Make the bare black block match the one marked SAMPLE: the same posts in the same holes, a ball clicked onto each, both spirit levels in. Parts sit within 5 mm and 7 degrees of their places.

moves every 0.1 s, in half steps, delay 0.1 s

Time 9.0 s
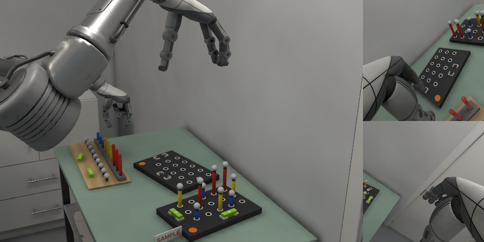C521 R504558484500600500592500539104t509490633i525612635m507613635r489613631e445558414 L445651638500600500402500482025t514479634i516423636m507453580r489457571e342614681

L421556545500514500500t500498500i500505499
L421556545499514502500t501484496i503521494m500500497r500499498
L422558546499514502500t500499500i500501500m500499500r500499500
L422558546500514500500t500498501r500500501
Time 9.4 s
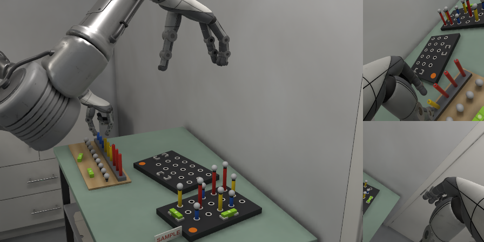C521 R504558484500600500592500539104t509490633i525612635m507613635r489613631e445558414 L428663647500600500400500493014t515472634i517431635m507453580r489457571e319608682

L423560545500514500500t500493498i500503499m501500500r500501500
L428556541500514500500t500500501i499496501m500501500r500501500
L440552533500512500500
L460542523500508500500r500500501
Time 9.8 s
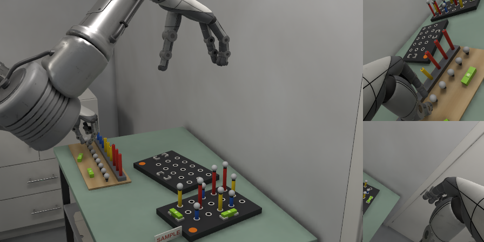C521 R504558484500600500592500539104t509490633i525612635m507613635r489613631e445558414 L410677658500600500400500505002t516463633i518438634m507453579r489457571e304600681

L479532511
L492516502t500501500
L496504500500500500500
L498498499
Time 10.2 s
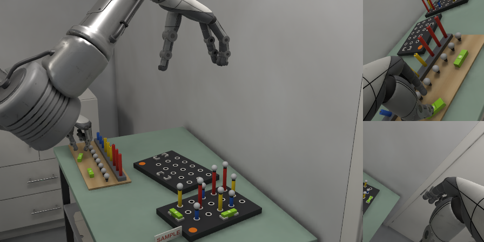C521 R504558484500600500592500539104t509490633i525612635m507613635r489613631e445558414 L405684661500600500400500509010t515468635i517431636m507453580r489457572e300599680

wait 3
L498498499
hold
hold
L493492503500490500500
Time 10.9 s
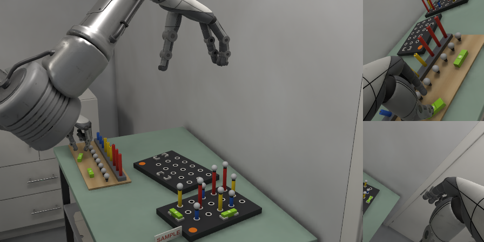C521 R504558484500600500592500539104t509490633i525612635m507613635r489613631e445558414 L405684661500600500400500509011t515469634i516431636m507453580r489457572e300599680

L490488508500480500500
L493496507500482500500
L496506502500490500500
hold
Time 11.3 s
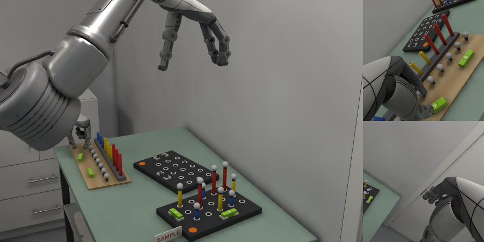C521 R504558484500600500592500539104t509490633i525612635m507613635r489613631e445558414 L404683663500600500400500499011t515469634i517431636m507453580r489457572e298601679

L498502499500498500500
hold
hold
L497522501
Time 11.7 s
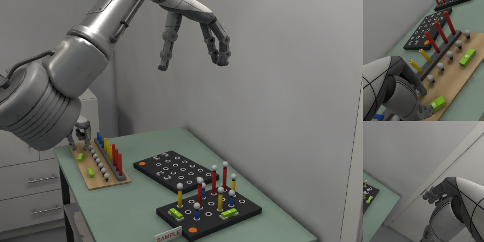C521 R504558484500600500592500539104t509490633i525612635m507613635r489613631e445558414 L404684663500600500400500497011t515469634i517431636m507453580r489457572e297603678

L499544502
L499544502
L500526500
L498512499
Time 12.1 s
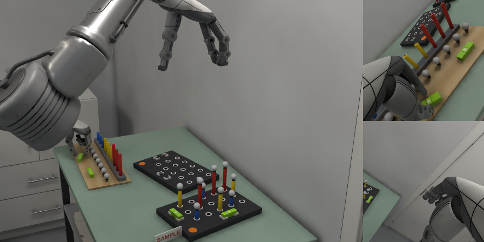C521 R504558484500600500592500539104t509490633i525612635m507613635r489613631e445558414 L404690663500600499400500497011t515469634i517431636m507453580r489457572e298609677

hold
hold
hold
L498498499t500498500i500502500
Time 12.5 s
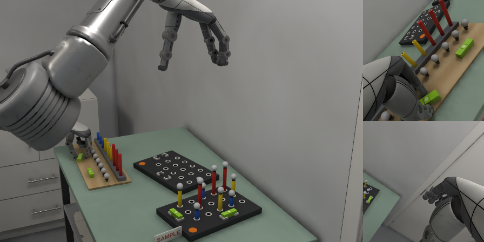C521 R504558484500600500592500539104t509490633i525612635m507613635r489613631e445558414 L404693663500600500400500497011t515469634i517431636m507453580r489457572e298610676

Lt501494500i500505500
Li501506500
Lt501495500i501506500
hold
Lt500495498i500506498r500500499
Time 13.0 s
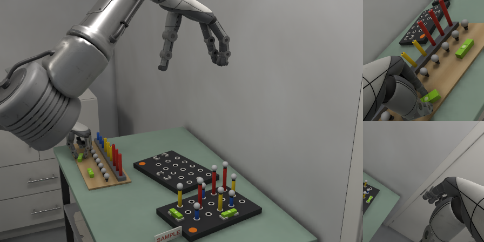C521 R504558484500600500592500539104t509490633i525612635m507613635r489613631e445558414 L404692663500600500400500497004t516464635i517435636m507453580r489457572e298610676

Lt501489496i501511496m500500497r500500497
Lt501485495i502514495
L498496499t501485495m500500496r500500497
L498480499t501485495i502514495m500500497r500500497
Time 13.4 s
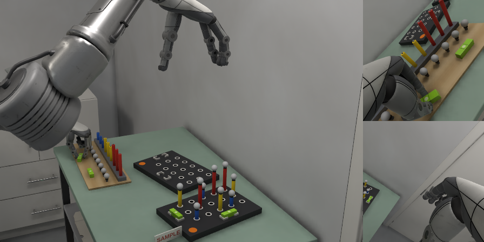C521 R504558484500600500592500539104t509490633i525612635m507613635r489613631e445558414 L404692663500600500400500497002t516463634i517437636m507453578r489457570e298610676

L498460499t501485496m500500497r500500497
L502436497500496500500t501486496m500500497r500500497
L509418494500492500500t501486496m500500497r500499497
L533416480500488500500t501486495m500500497r500499497e527472517
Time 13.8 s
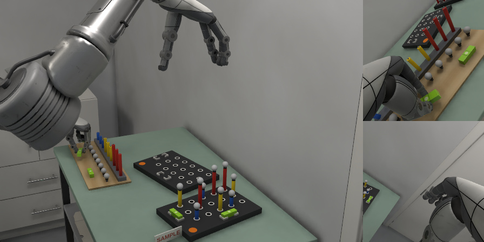C521 R504558484500600500592500539104t509490633i525612635m507613635r489613631e445558414 L404685663500600500400500496002t516463634i517437636m507453574r489457566e297604678

L559424468500484500500t501486495m500500497r500499497e553510516
L578440461500482500500t501486495m500500497e575550511
L586456454500480500500t501486496m500500497r500499498e593572505
L591466450500480500500t501486496m500499497
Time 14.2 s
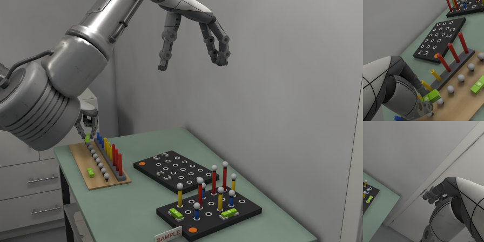C521 R504558484500600500592500539104t509490633i525612635m507613635r489613631e445558414 L415669657500600500401500485002t516463634i517437636m507453571r489456562e307605681

L594474450500480500500t501486496r500498499
L594480450500482500500t501486495m500499499
L594484450501482498500t501486495
L594490450501480498500t501486495
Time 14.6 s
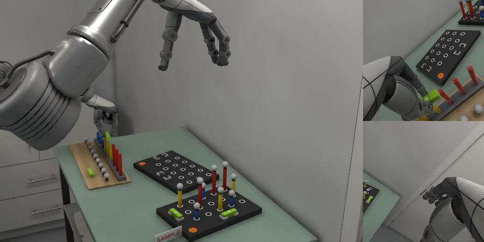C521 R504558484500600500592500539104t509490633i525612635m507613635r489613631e445558414 L433664648500600499404499472003t516463634i517437636m507452568r489454561e331621679

L595498448501480498500t501486496
L597504449501482498500t501486496
L596508451501482498500t501486496e619524446
L593516451500480500500t501486496
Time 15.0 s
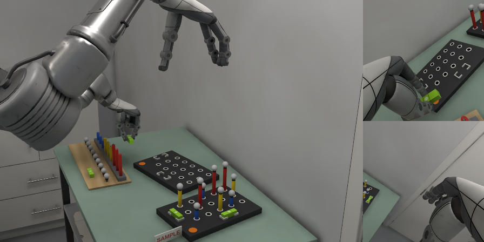C521 R504558484500600500592500539104t509490633i525612635m507613635r489613631e445558414 L454663637500600499409500459003t516463634i517437636m507451568r489454561e358631669

L590524452501480498500t501486496
L584538455501480498500t501486495
L576552460501482498500t501486495
L553568474501484498500t501486495
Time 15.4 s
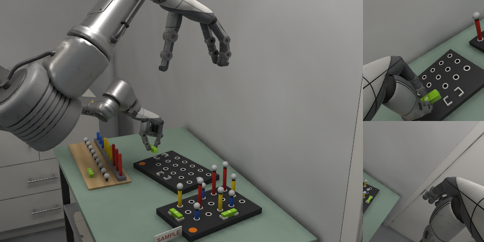C521 R504558483500600500592500539104t509490633i525612635m507613635r489613631e445558414 L477669625499600500417499444003t516463634i517437636m507451568r489453561e380636656

L527576486501488498500t501486496
L508564498t501486496e502520478
L498542503t501486496e495512492
L494522506t501486496e495506497
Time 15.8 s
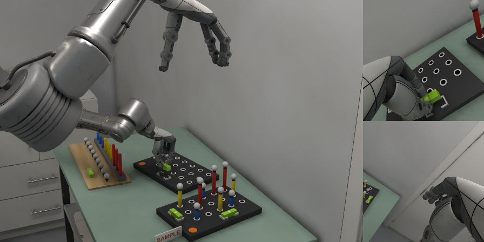C521 R504558483500600500592500539104t509490633i525612635m507613635r489613631e445558414 L485682621499600500422499437003t516463634i517437636m507451568r489453561e386640646

L495508501499500497500t501486496
Lt501486495
Lt501486495
Lt501486495
